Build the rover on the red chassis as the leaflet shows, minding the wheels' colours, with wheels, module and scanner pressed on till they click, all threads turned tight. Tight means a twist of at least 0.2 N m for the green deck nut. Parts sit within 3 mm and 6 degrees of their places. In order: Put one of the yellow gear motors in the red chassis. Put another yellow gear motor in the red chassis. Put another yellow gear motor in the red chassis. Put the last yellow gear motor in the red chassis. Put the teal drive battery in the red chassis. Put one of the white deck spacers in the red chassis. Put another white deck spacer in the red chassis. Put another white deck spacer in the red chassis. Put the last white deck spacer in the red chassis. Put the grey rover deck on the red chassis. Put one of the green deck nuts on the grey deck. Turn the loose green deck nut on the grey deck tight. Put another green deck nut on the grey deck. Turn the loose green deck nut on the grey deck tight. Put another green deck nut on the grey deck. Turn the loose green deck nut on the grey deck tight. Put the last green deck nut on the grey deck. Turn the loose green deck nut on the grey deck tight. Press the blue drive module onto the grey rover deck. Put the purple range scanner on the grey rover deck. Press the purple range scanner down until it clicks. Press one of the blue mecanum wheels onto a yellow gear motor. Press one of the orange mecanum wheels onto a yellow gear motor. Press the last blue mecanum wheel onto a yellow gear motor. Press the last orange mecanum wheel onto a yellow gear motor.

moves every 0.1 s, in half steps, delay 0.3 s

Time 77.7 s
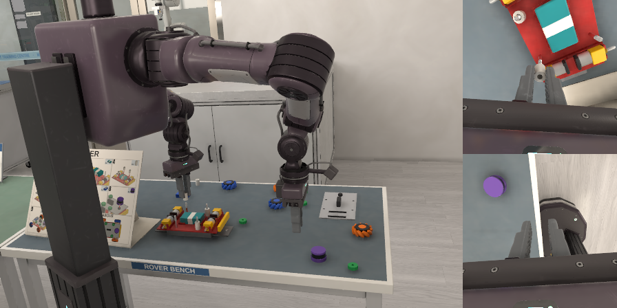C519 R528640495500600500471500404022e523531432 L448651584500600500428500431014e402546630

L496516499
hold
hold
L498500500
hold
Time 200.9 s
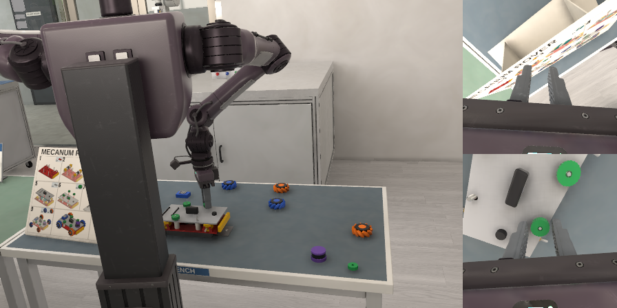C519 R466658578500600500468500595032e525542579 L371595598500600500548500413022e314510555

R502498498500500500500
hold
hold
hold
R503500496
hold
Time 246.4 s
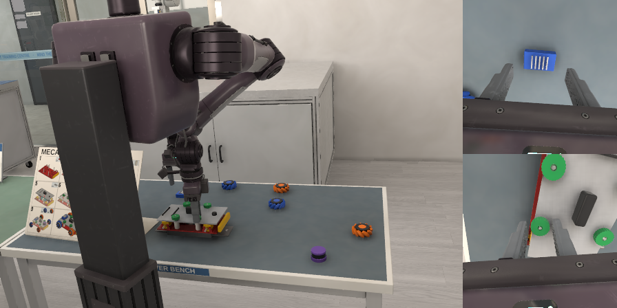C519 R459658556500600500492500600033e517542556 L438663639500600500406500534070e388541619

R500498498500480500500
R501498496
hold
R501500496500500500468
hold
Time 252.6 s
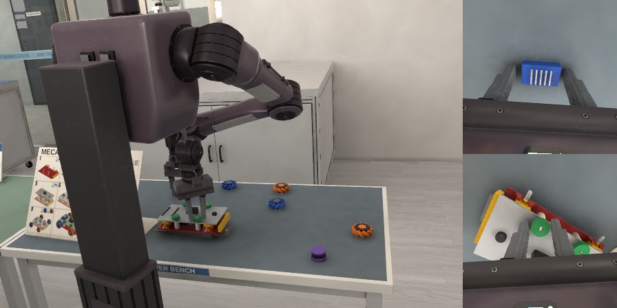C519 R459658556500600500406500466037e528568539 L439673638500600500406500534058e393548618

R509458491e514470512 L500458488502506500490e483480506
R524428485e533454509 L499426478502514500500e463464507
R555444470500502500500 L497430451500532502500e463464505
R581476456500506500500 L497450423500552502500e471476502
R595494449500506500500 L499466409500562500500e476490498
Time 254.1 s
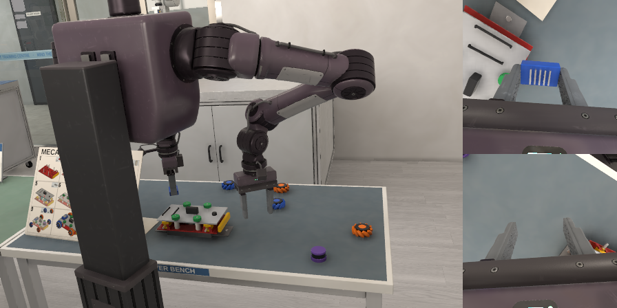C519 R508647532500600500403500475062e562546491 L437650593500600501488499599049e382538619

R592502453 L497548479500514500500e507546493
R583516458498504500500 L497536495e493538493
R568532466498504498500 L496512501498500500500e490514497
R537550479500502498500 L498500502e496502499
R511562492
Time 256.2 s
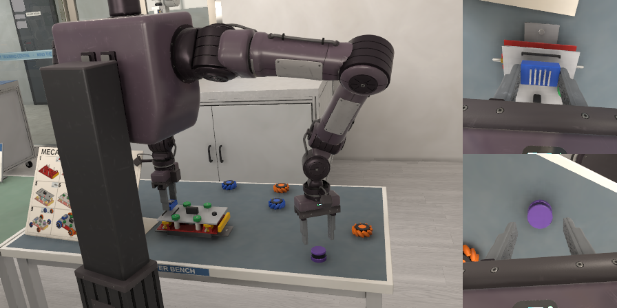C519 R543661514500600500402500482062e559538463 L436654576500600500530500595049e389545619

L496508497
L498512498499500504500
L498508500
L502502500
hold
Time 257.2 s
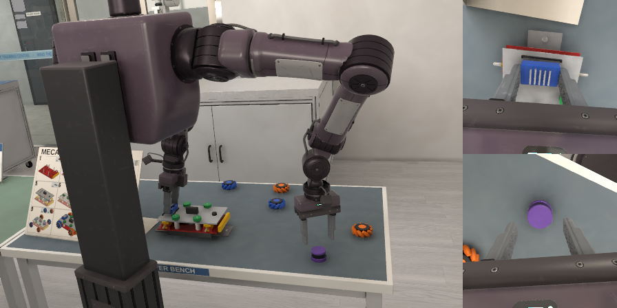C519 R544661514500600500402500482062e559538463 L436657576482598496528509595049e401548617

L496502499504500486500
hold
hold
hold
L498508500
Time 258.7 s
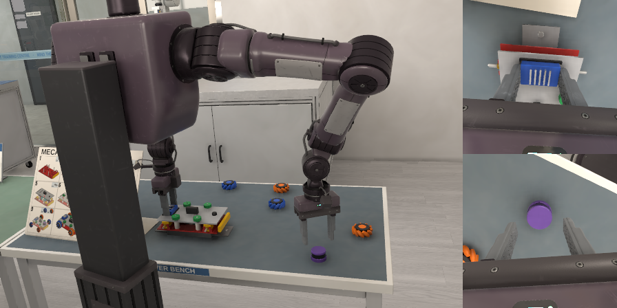C519 R543661514500600500402500482062e559538463 L436659576500600501530499595049e388549618

L496492499
L496490499
hold
hold
hold
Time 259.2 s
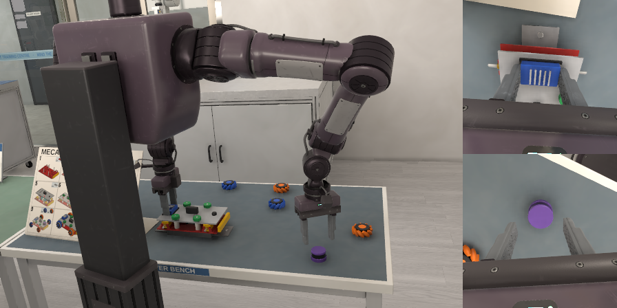C519 R544661514500600500402500482062e559538463 L436659576500600501530499595049e388549618

hold
L500498498
L500500498
L500500498
hold
hold
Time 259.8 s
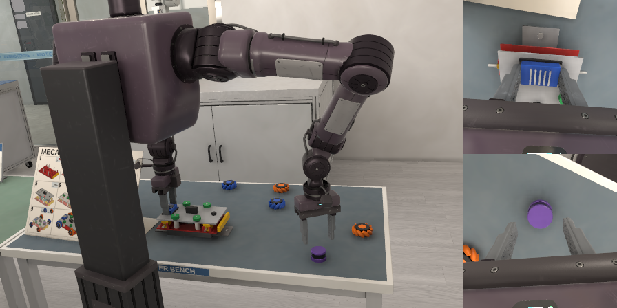C519 R544660514500600500402500482062e559538463 L436658576499600501530499595049e389549618

R500528498e507510523
R500556498e510522542
R500560500
R496548497
R496526497
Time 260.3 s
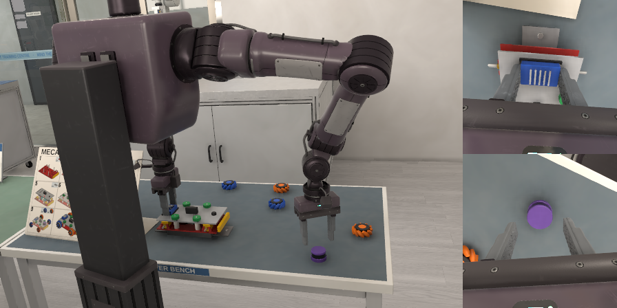C519 R543663514500600500402500482062e560539465 L436659576500600501530499595049e388549618

R498506498
hold
hold
hold
hold
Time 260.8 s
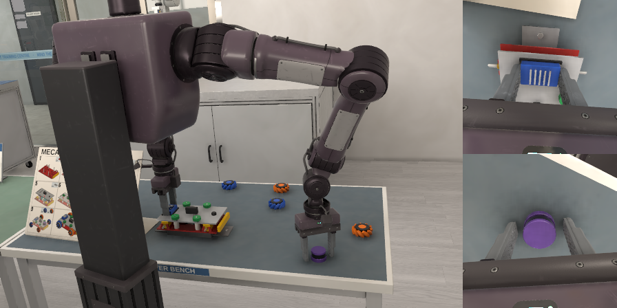C519 R543674514500600500402500482062e561544471 L436659576500600501530499595049e388549618

R500500498500500500460 L500498498500500500531
R500500498500500500460
R498498500500500500460
R498498500
R498500500500500500460
R498500498500500500460
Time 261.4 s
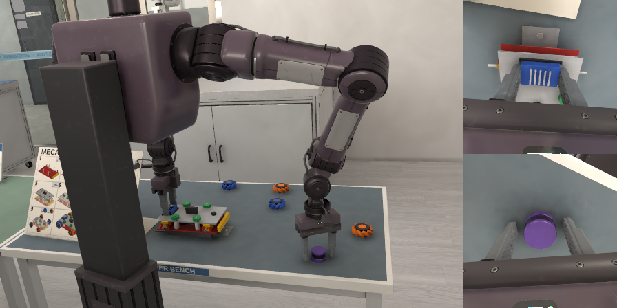C519 R544674514500600500402500482062e561544471 L436659576500600501530499595049e388549618

R498500498500500500490
R498500498500500500490
R493476503500500500490 L497480504501494506500
R484436510 L499446510504482517500
R462422523 L505442521505466521500
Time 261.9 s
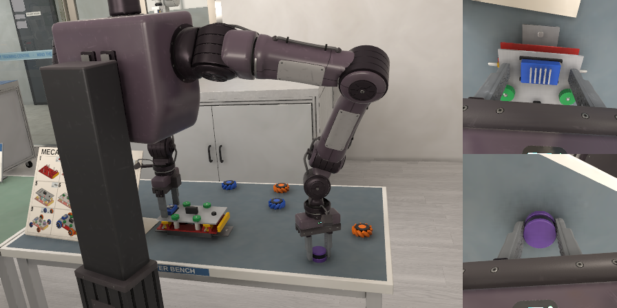C519 R544673514500600500402500482041e561544471 L436659576500600501530499595080e388549618

R435444541 L513468534503448519500
R417466556e513516563 L518492541502438516500
R410474563500498500500e512524585 L518500541498436514500e518498499
R412478564 L518500539496436512500e522486501
R410478559500498500500 L520498539496436512500e520486501
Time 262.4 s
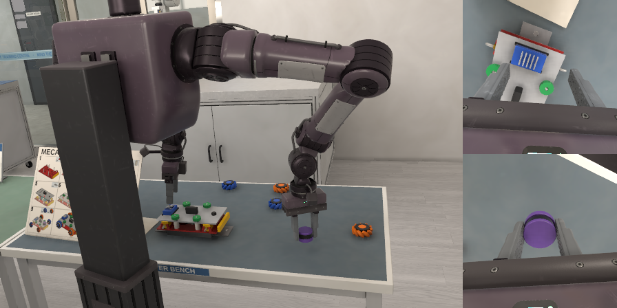C519 R533660521500600500402500482041e561540469 L439649582485599500498500600080e395545618

R411478557 L521498535496436512500
R410478559 L523498534495436509500e510498500
R410478559500498500500 L521500534491436509500e508492501
R412476560 L525500538491436509500
R412476560 L525500538491436507500
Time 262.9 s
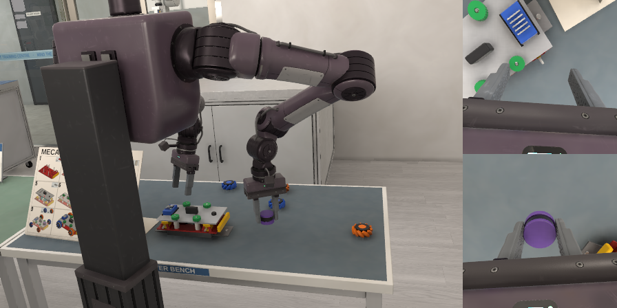C519 R509654539500600500402500481041e561548495 L445649593478596484440499580080e399544618

R410478559500498502500e442510605 L525498534489436504500
R408478559e435490610 L527498534488436502500
R410480559e425476608 L529498537488436502500
R430502546e436482579 L529498537488436502500
R462538525500498500500e456508538 L531498537488436500500
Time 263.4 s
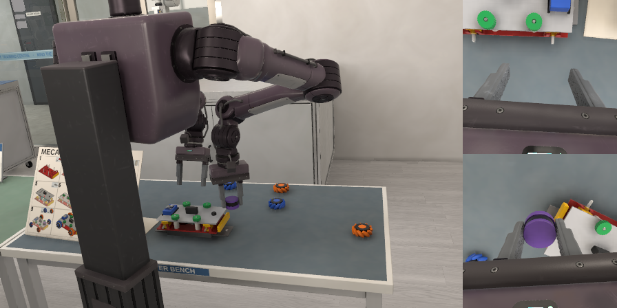C519 R484648556499600500402499479041e549555524 L453649603488592463404500529080e399546618

R485546508 L533498537488436498500
R496524497 L537498538488436496500
L536498540491438495500
L532498541491438493500
R500500498 L532498543491436491500
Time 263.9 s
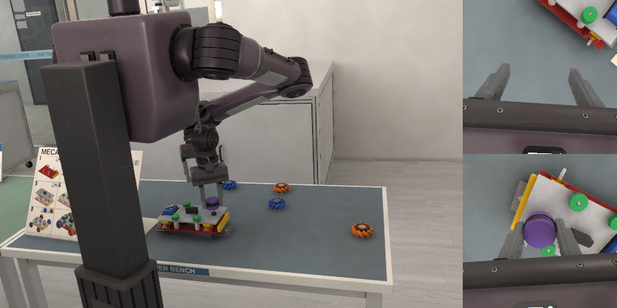C519 R471653565500600499402500478041e535554542 L461649615516587452406499467080e394551617

L532496545491436491500
L531496547494436489500
L533498547494436489500
L533496547496436487500
L531496549498434488500
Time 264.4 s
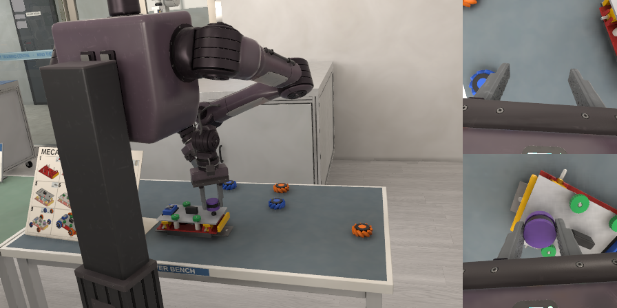C519 R471653565500600500402500478041e535555541 L471649628549580465442499419080e383558614

L529496549500434488500
R500498498 L529496551500436486500
L527506547502440484500
L524522540505448481500
L518540527507464479500
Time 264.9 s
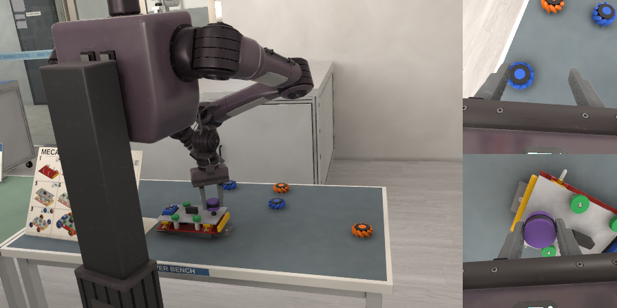C519 R471653565500600500402499478041e535555541 L479648643569572500501500400080e372567607

L509556509507484481500
L505548497506498487500
L501524494
hold
hold
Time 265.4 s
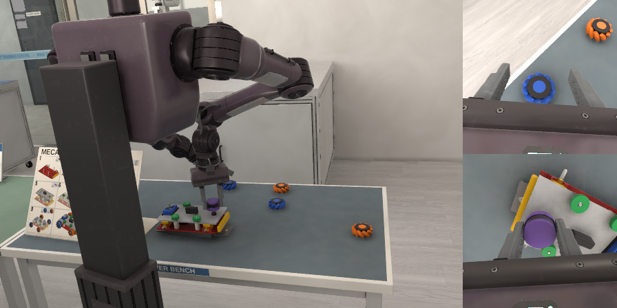C519 R471653565500600500402499478041e535554541 L483659651576559527535499406080e374578598

hold
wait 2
R503498494 L505496497
hold
hold
L501498496
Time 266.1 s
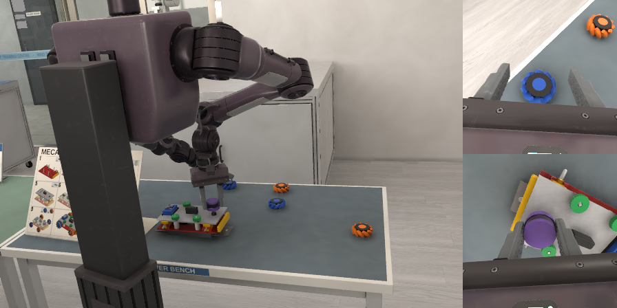C519 R471653565500600500402499478041e535555541 L483660651577558527534500406080e375580597

hold
R500500498
R500506500
R500512500
R500510498
R500506498
R500510498
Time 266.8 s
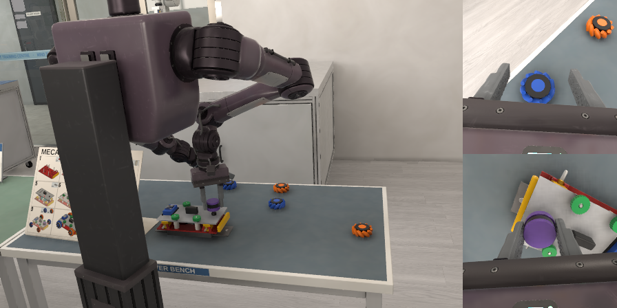C519 R472654565500600500402500478041e535555541 L484660651577558527534500406080e375580597

R500514498
R500510498
hold
hold
hold
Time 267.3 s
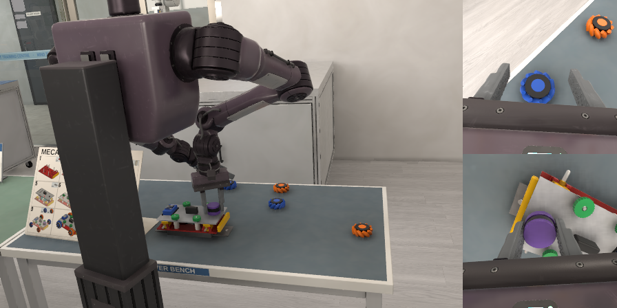C519 R472657565500600500402499478041e534557541 L484660651577558527534500406080e375580597

R501508496
R500516498
R500522498
R502530498
hold
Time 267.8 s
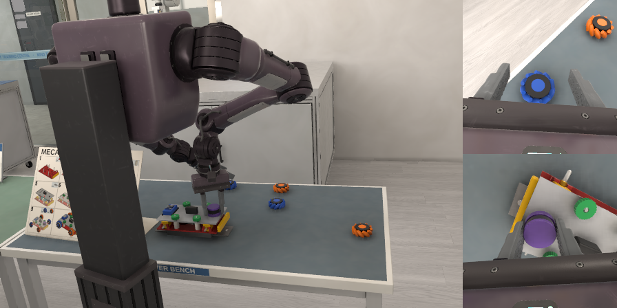C519 R472659565500600500402500478041e534557541 L484660651577558527534500406080e375580597

R503526496500500500500
hold
hold
R503506496
R503494496
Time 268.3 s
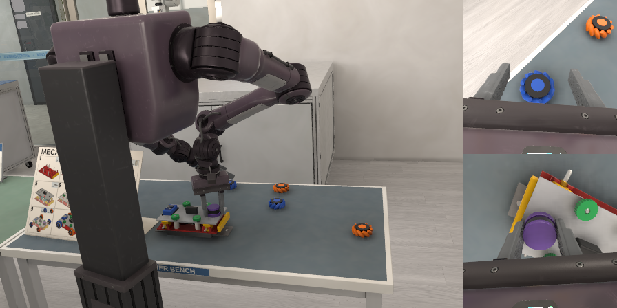C519 R472660565500600500402500478041e534558540 L484660651577558527534500406080e376580597

R501490496
R501490496
hold
hold
R500482498e501484508
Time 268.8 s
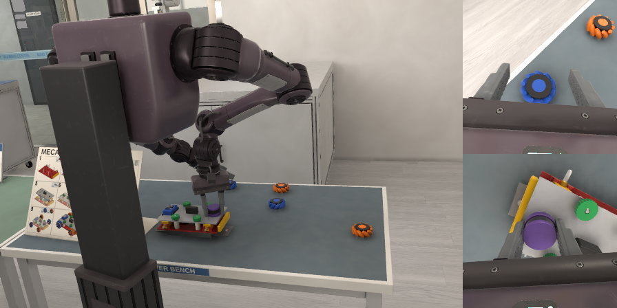C519 R472659565500600500402500478041e534558540 L484660651577558527534499406080e375580597

R500468498
R501476496
R501492496
hold
hold
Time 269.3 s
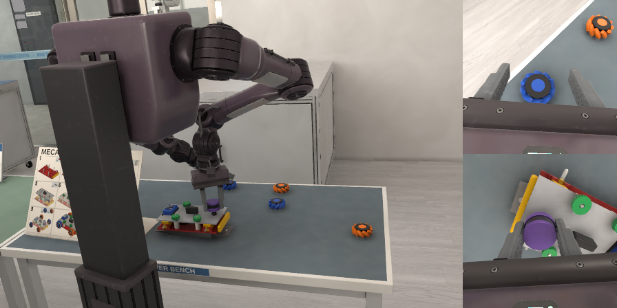C519 R472654565500600500402500478041e535555541 L484660651577558527534500406080e375580597

R500508498
R502516498
R502520498
R500518498
R500510498
hold
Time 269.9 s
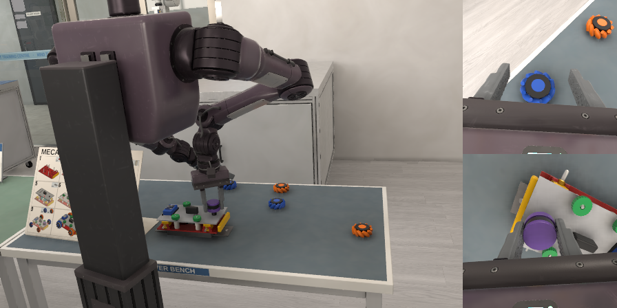C519 R472656565500600500402500478041e535556541 L484660651577558527534500406080e375580597

hold
R501502496
R501504496
R500504498
hold
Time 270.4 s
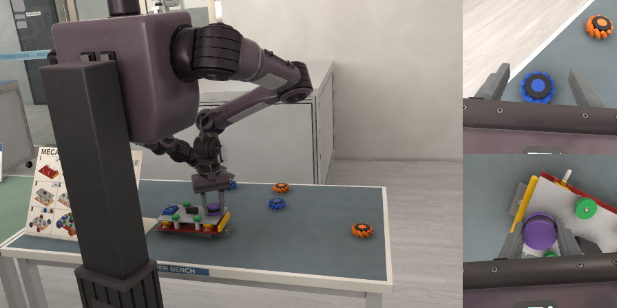C519 R472659565500600500402500478041e534557541 L484660651577558527534500406080e375580597

hold
R501500496500500500510
hold
hold
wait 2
R500498498
